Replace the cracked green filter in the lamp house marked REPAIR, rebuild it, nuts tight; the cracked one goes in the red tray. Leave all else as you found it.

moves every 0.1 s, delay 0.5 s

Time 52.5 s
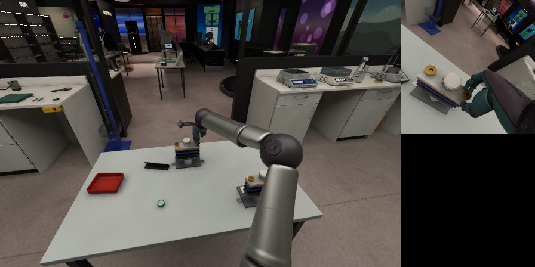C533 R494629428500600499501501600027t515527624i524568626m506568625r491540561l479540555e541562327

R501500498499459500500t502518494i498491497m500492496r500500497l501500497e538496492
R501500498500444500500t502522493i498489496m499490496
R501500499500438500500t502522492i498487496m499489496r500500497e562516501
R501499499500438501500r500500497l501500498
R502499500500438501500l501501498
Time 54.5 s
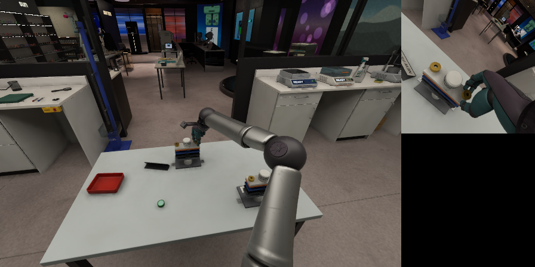C533 R494629428500600499486501599027t517527624i525569626m505568625r490540561l479540555e545563327

R501499498499478499500t502513496i499494498m500494497r500501498l501500499
R502500498499456500500t503521492i498490496m500490495r500500497l501500497e541496492
R502500498499443500500t502522492i498489496
R502499499500438501500t501522492i498487496m500489496r500500497e563518503
R502499499500437501500r500500497l501501498
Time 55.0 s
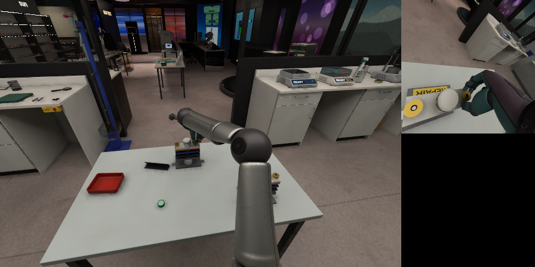C533 R494629428500600501552500586022t514528625i524564626m506565626r490540566l478539559e530562329

R502498500501438501500m499489496l501501498
R502499500501441501500m499489495r500500497l500501498e542557525
R502499500501450501500
R502499500500462501500r500501497l500500498
R502499499500478501500
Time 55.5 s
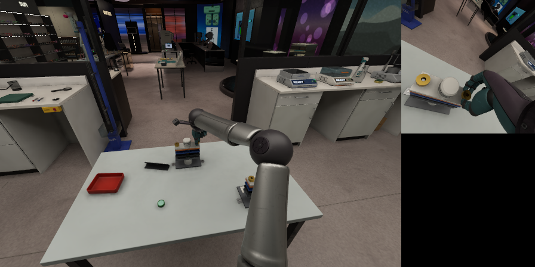C533 R494629428501600499487501599018t516531624i524564625m506564625r490540562l479539556e550565328

R501499499m500491496l500501498
hold
Rr499501499
hold
R501499499500502500500t501515495i498491497m500493497r500501499
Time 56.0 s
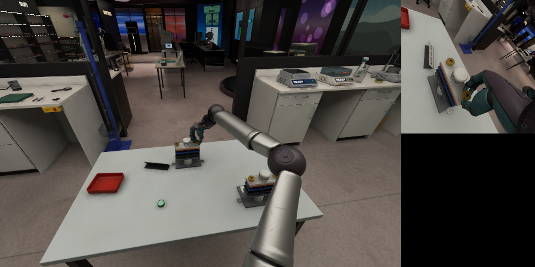C533 R494629428501600501424500565017t515531624i524564625m506563624r490540558l479540553e561583336

R501499499500510500500t500504499i499497499m500498499r501500500
R501499499500521500500t500499500i500501500m500501500r501499501
R500499499500537500500t500497500i500503500m500503500e490463482
R499499498500550500500t500496500i500504500m500504500
R498499498500557500500e458448477
R498499498501560500500m500501500
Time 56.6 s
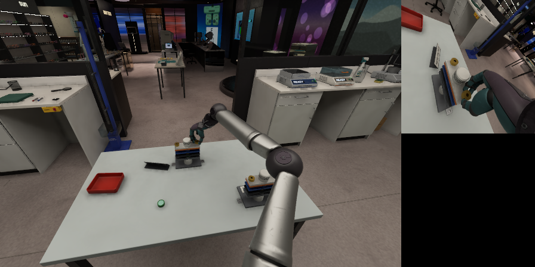C533 R494629428500600500421500562018t515531624i524564625m506564625r490542557l478541552e561583336

R499498499501562500500t500498500m500501500r499500503l500499503e439470490
R500497500501565500500t500501501i499497500m501499501r499500508l500498508
R500497500501558500500t500503501i499494500m501496501r499500508
R499498499501545499500
R499498498501522499500t500502500i500498500m500498500
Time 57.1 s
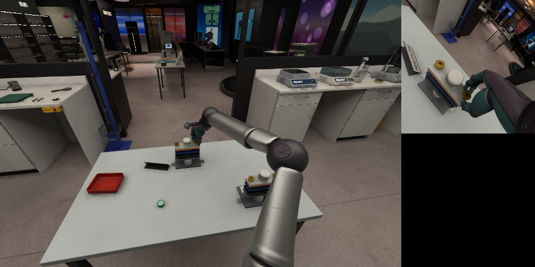C533 R494629428500600499472501596026t515527624i524569626m506568625r491541558l478541552e549565328

R500499498500498499500t501509497i500496498m500497498r500500499l501500499e502501502
R501500499500472500500t502518494i499491497m499493496r500500497l501500497e527496496
R502500499499452500500t503525491i498487496m499488495
R502499499500441500500r500500497l501500497e557506496
R502499499500438500500i498487496r500500497l501501498
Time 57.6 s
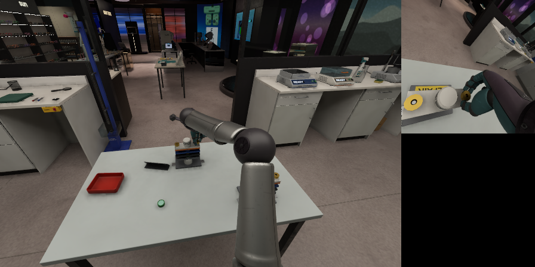C533 R494628428500600500551500586022t514528625i524565626m507565626r490540566l478539560e528562328

R502499499500438500500t501522492l501501498
R502499500500438501500t500522492r500500497l500500498e554551522
R502499500500442501500l500500498
R502499500500452502500
R501499499500470501500t500514496i498492498m500494498
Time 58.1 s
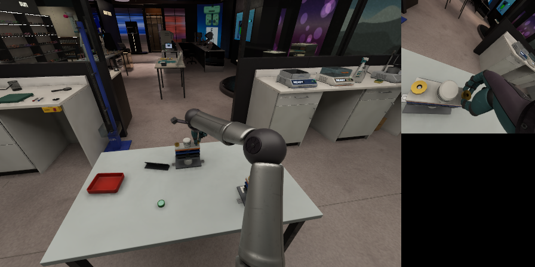C533 R494629428501600499502501600017t516532624i524564625m506563624r490540562l479539556e545563327

R501499499500493501500t500502500i500499500m500499500r500500501l500500501
R500499499500517500500t500498500i500502500m500502500e498487492
R500499498500538500500t500497500i500504500m500504500
R499500498500552500500t500496500m500504500
R499499498501558500500t500497500i500502500m500503500
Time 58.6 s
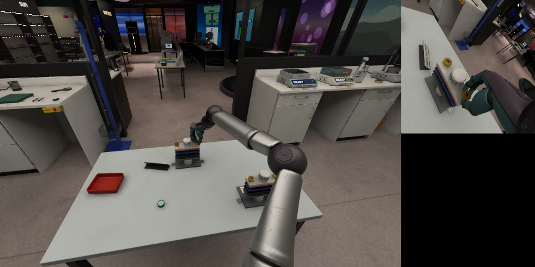C533 R494629428501600500428501569017t516532624i524564625m505563624r490540559l479540553e560582335

R499499499501560500500m500501500r500500501l501500501e443457483
R499497500502563500500t499498500i500501500r500500502l500500502
R499497500502564500500t499504500i499494500m501496500r500500506l500499505e438489502
R499497500502555500500r500500505
R500498499501541499500m501496500
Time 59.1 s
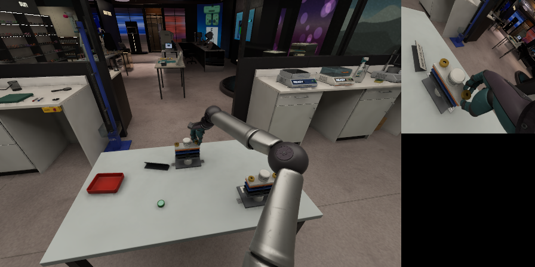C533 R494629428501600499459501591025t516528624i524568626m505568625r490540560l478540554e552567329

R500499499500517499500i500498499m500499500
R500499499500494499500t502513496i499494498m500496498r500500498l501501498
R501499498500468500500t503522492i499490496m499492496r500500497
R502499498499449500500t503524491i498488496m499490496l501501497e549498492
R502500499499440500500t502523492i498487496m499489496r500500497l501500497
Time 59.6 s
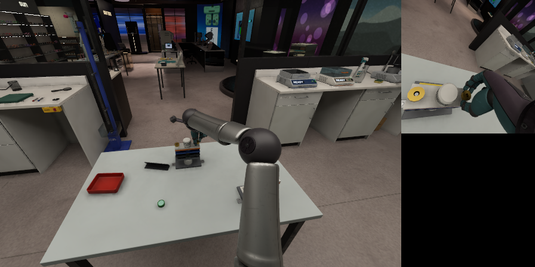C533 R494629428500600500544500590022t515528624i524565626m506565625r490540566l478539559e530561328

R502499499500438500500i498486496m500489496r500500497
R502499500500438501500l500500498e561540515
R502499500500438501500r500500497l500500498
R502499500500444501500
R502499499500455501500m500490496r500501497l500501498
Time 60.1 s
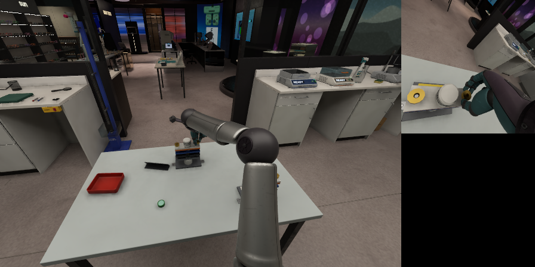C533 R494629428501600499517501599017t516532623i524564625m506564624r490540563l479540557e541561327

Rt501512496i499493498m500495498r500500499l500500499
R501499499500497501500t499500500i499500500m499500500r500500501l500500501
R500499499500521501500t500498500i500502500m500502500e498483490
R500499498500541500500t500496500i500504500m500504500
R499500498500554500500i500504500m500504500r500500501
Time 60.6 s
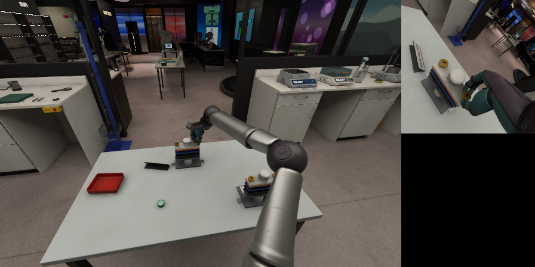C533 R494629428501600500434501576017t516531624i524564625m506563624r490540559l479540554e559579334

R499499498501559500500t500497500m500503500e451450478
R499499499501561500500t500498500m500501500r500500501l500500501
R500498500501563500500t500498500r500500502l500499502
R499497500501563500500t499504501i499494500m501497501r499500506l500499505e438491503
R499496500502553500500t499504501
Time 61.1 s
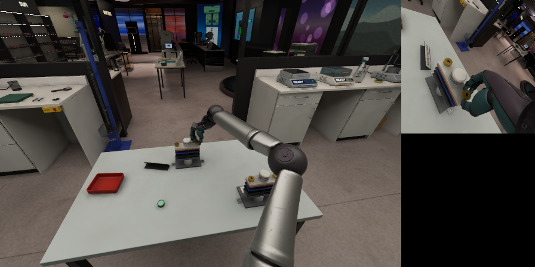C533 R494629428501600500440501580022t515529624i524567626m506566625r491540560l479540554e559576332

R499497499502537499500i500494499m500496500
R500499499501512499500t500501499i500498499m500499499
R501500499500488499500t502509497i499495498m500497498r500501498l501500499
R502500498499463500500t503516495i499493498m500494498r500500497l501500497e534496493
R502499498499447500500t503518495i499491498m500493498
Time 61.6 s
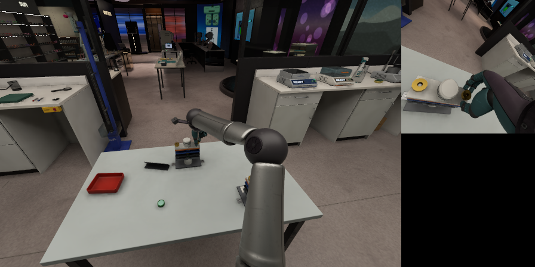C533 R494629428499600499534501594025t515527624i524567626m506567625r490540564l478539558e532561327

R502499499499439500500t501518494i499490497r500500497e561512500
R501499499500438500500t500520493i498488496m499491497r500500497l501501497
R502499500500438501500t500521492i497486496m499490496e561543517
R502498500501439501500i497487496r500500497
R503499500501446502500r500501497l500500498
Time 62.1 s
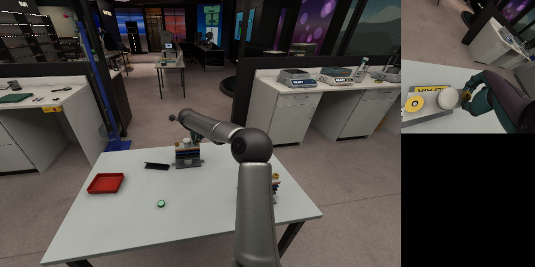C533 R494629428500600500538500593019t515530624i524564625m506565624r490540565l479539558e532560327

R502499500501457501500l500500498
R502499500500472501500
Rr500501498l500501498
hold
hold
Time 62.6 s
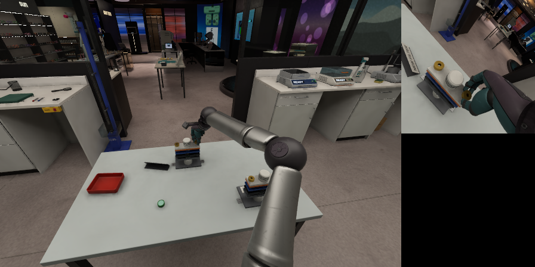C533 R494629428501600499451501587017t516532624i524564625m505564624r490540561l479540554e556571331

Rt499521492r500501499l500501499
Rt499519493i499488496m500492497
R501499499500507500500t499509498i499495499m500496499
R501499499500516500500t500499500i500501500m500501500r500499501l500499501e501487492
R501499499500532500500t500497500i499503500m500503500
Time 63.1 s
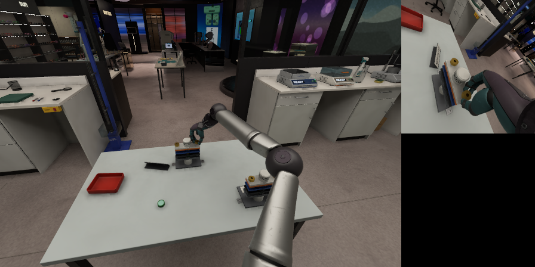C533 R494629428500600500420500560017t516532624i523564625m505564624r490541557l478541551e560583336

R500499499500546500500t501496500i500505500m500504500
R499499498500555500500e463448476
R498499498501559500500m500501500
R499499499501561500500t499498500r500500502l501500502e440465487
R499498500501564500500t499498500m501501500r500499504l501500503
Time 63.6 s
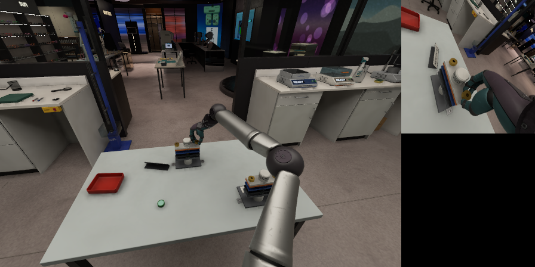C533 R494629428500600500427500569020t516530624i524565626m505565625r490541557l478541551e560579334

R499497500501561500500t498504501i500494500m501496501r500499508l501498507
R499497500501551499500t499504501
R499497499501532499500t499504500i500494499e470508509
R500498498501508499500t500504499i500498499m500499499
R501500498500483499500t502513496i499495498m500495497r500501498l500501499
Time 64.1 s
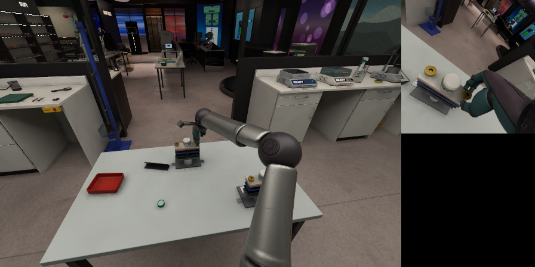C533 R494629428500600499501501600027t516527624i524570626m505568625r490541558l478540553e540561326

R502500498499459500500t502520493i498491497m499491495r500500497l501500497
R502500499499445500500t502523491i498488496m499489495e553502495
R502499499500438500500r500500497l501501497
R502499499500438500500t501522492i498487496m500489496r500500497l501500497
R502499500500438501500e559545519
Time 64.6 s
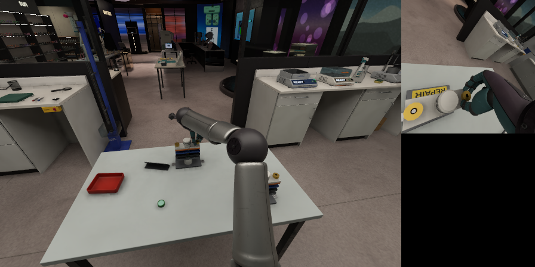C533 R494629428500600501551499586021t515529625i524564625m506565626r490540566l479539559e529561327

R502498500500440501500r500500497l500500498
R502499500500448502500
R502499500500461501500t501518494i499490497m500492497
R502499499500484501500t500507498i500496499m500497499r500500501
R501499499500507501500t500499500i500501500m500501500l501499501e501497498
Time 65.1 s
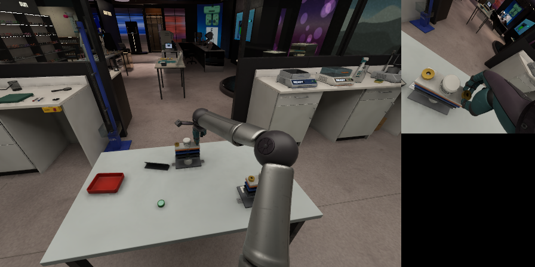C533 R494629428502600499473501596017t515532624i524564625m506564624r491540561l480539555e552567329

R500499498500530500500t500497500i499503500m500503500
R500499498500547500500t500496500i499504500m500504500
R499499498500556500500e459448476
R499499498501560500500
R499499499501562500500t500498500m500499500e439468488
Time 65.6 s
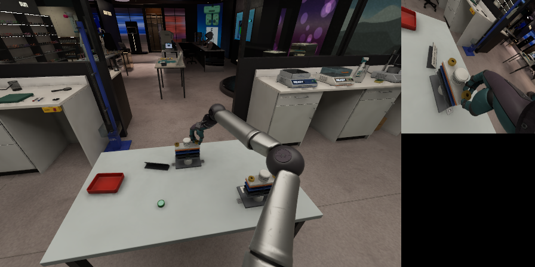C533 R494629428501600500424500565018t516531624i524564625m506564624r491540559l479539553e560581335

R499498500502564500500m500500501r500500502l500500502
R499497500502559500500t500504500i500496500m500496500r499500506l499500506
R499497500501548499500t500504500m500496500
Ri500496500m500495500
R500499499500503499500t500499500i500501500m501500500
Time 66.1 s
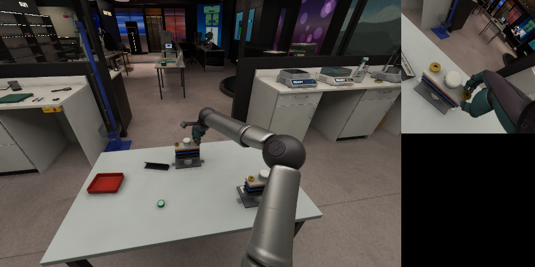C533 R494629428500600499478501597027t515527624i523569625m506568625r491540560l480539554e549564327

R501500499500477500500t501509498i500496499m500497499r500501499l501501499e522497496
R501500498500456500500t502518494i499492497m500493496r500500497l501500497
R502500498499443500500t503524491i499488496m499489495l501501497
R502499499500438500500t502522492r500500497e562516503
R502499499500437501500t501521493i498488497m500489496r500500497l501501497
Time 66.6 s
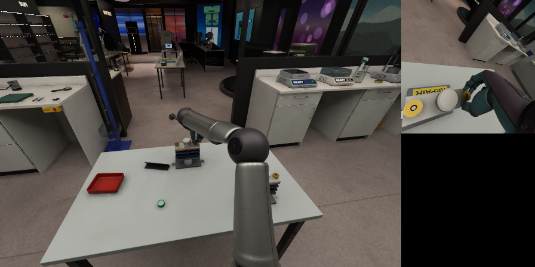C533 R494629428500600500553500585022t515528624i523565625m506564625r490540566l478538560e527561328

R502498500500438501500t500520493
R502498500500441501500r500500497e545556526
R502499500500451501500i498488496r500501497l500500498
R502499500500465502500t500515495i499492497m500492497r500500498
R501499499501489501500t500504499i500498499m500498499r500500501l500500501
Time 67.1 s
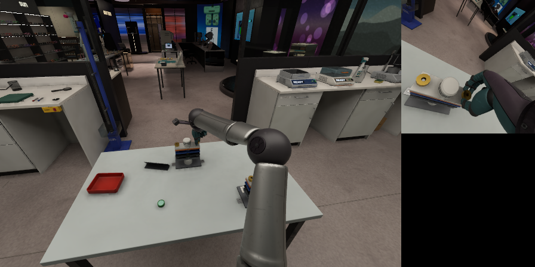C533 R494629428501600499496501600017t517532623i524564625m505564624r490540563l479539557e543561326

R500499499501511500500t500499500i500501500m500502500
R500499498500534500500t499497500i500503500m500504500
R499499498500549500500t500497500i500504500m500504500e472453477
R499499498500558500500
R499499499501560500500t500498500m500501500
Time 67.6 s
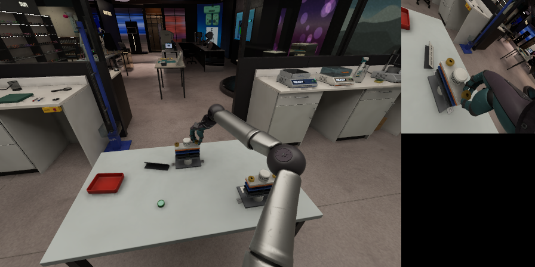C533 R494629428501600500426501568017t517532623i524564625m506563625r490540559l479540553e560580335

R499498499501563500500t499498500r500500502l500500502e437470489
R499497500501564500500t498500501i500499501m500499501r500500505l500499505
R500497500502558499500t498503501i500496501m500496501l500499504
R500497500502545499500m500496500
R500498499501522499500t500502500i499496500m500498500
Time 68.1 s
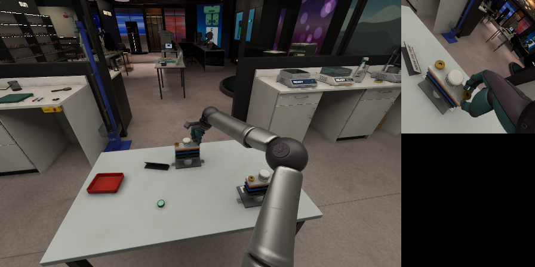C533 R494629428501600499464501593025t517528624i524569625m506568625r490540561l479540555e552567328

R500498499500498499500t501507498i499496499m500497499
R501499499499472499500t502517495i499492497m500493497r500500497l501501498e526496495
R502499498499452500500t502518494i499492497m500492496
R502499498499441500500i499492497m500492496r500500497l501501497
R502498499500438501500t501519493i498491497m500491496r500500497l501500498e563519504
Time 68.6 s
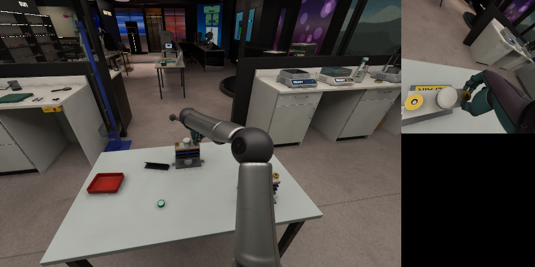C533 R494628428500600500551500586022t514528625i524566626m506565626r490540566l478539559e527561328

R501498499501438501500t500521492i498488496m500490496r500500497l500500498
R502497500501438501500m500489496r500500497l500500498
R502497500501443501500r500500497l500500498e542555527
R502497500500453501500t500521492l500501498
R502498500500466501500r500501497l500501498
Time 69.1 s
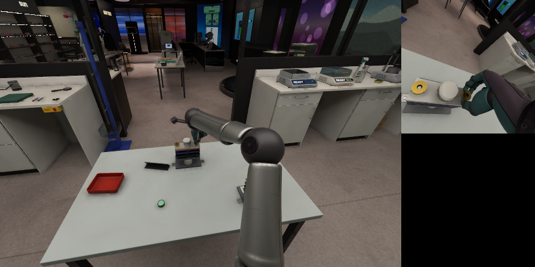C533 R494629428501600499511501599018t517532624i524565625m506564625r490540563l479540557e538560326

R501499499500481501500
Rl500501498
R500499498500498500500
R500499499r499501499
hold
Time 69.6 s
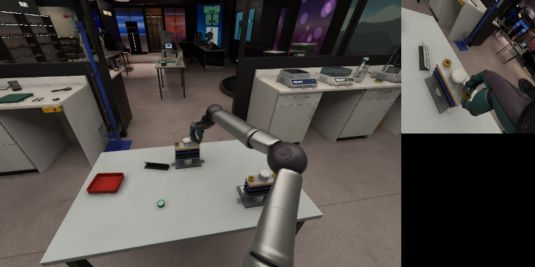C533 R494628428501600500432501573017t516532624i524564625m506564625r490540559l479540554e559577333

hold
R500495499r500502499
R500490499
R500484499
R499479498
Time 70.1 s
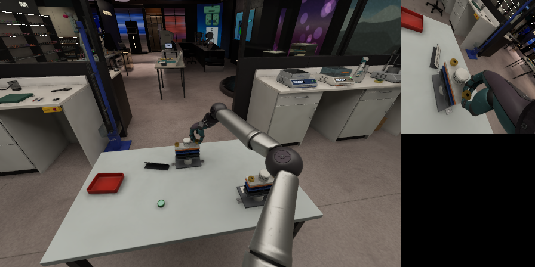C533 R494628428500600500420500560017t515532624i524564625m506564625r490541556l478542551e559582336

R492472492500504500500
R482468483500509500500
R470474473500515500500
R461486465500519500500t500520493m499488495e490461475
R456496461501522500500e484460473
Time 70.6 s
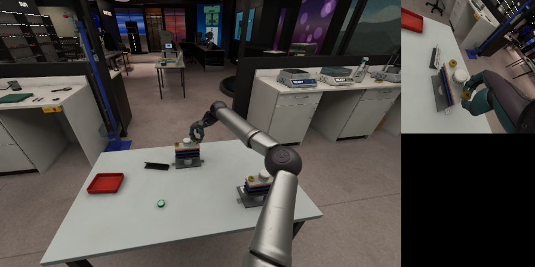C533 R494624428500600500420500561017t515532624i524564625m506564625r490543556l478542551e558581336

R454500460501523500500
R454500460501523500500
R454499459500523500500
R455499459500524501500
R455501460500524501500e457475477
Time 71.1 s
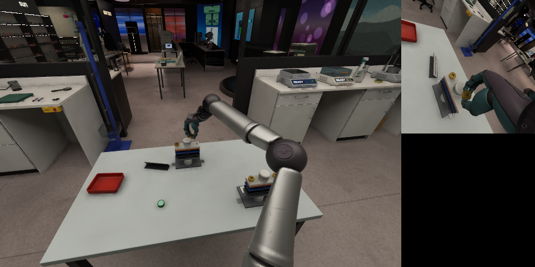C533 R486615421500600500430500572017t515532624i524564625m506564625r490543556l478542551e555570330

R457510462500523501500e458483484
R461522465500520500500e461492492
R473540475500515500500e469499501
R485554485e478507510
R495564494e484512517
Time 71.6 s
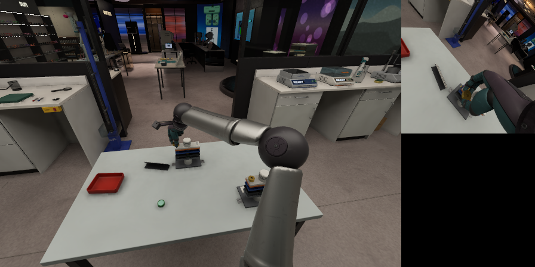C533 R464615403501600500462500592017t514532624i524564625m506564625r490543556l478542551e538551315

R500567498500501500500e486515520
R501567499e485517521
R501564499e484518521
R501554499
R501542499
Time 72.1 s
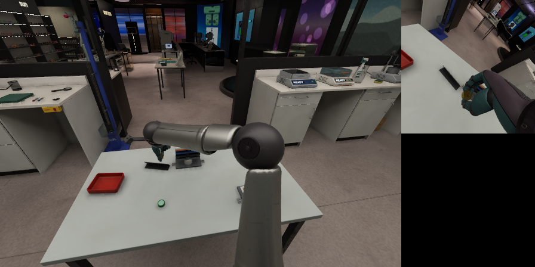C533 R451630392501600500484500599017t514532624i524564625m506564625r490543556l478542551e526551316

R501529499
R502519499t500516495i499492498m500491497
R501509499t500505499i500497500m500497499
R501503499t500499500i500501500m500501500
Rt500497500i500503500m500503500
